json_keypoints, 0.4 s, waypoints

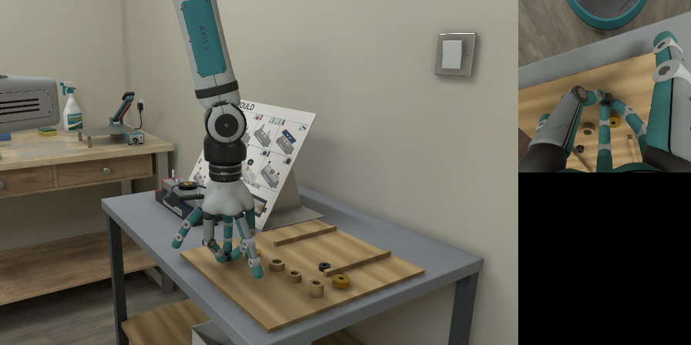R 329 -329 35, 0 0 -100, 99 -12 0, 16, tips 0 -13 146, 100 -32 139, 12 17 146, -9 13 146, -99 -32 140. Base. Camera -347 -787 413, 84 48 -26, 50 -87 1
{"arm": {"points": [328.5, -328.9, 155.2, 310.7, -326.6, 35.2, 346.9, -331.0, 35.3], "thumb": [0.0, -12.5, 145.9], "index": [99.8, -32.4, 139.3], "middle": [11.6, 16.5, 146.0], "ring": [-9.4, 12.8, 146.4], "little": [-99.2, -32.1, 140.2]}, "base": [0.0, 0.0, 0.000]}

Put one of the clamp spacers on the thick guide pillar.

{"arm": {"points": [380.3, -260.8, 231.3, 369.8, -260.4, 111.3, 391.5, -261.5, 111.4], "thumb": [0.0, -0.4, 138.7], "index": [90.0, -29.2, 144.6], "middle": [5.0, 8.3, 141.0], "ring": [-1.8, 2.4, 139.7], "little": [-95.2, -31.1, 142.2]}}
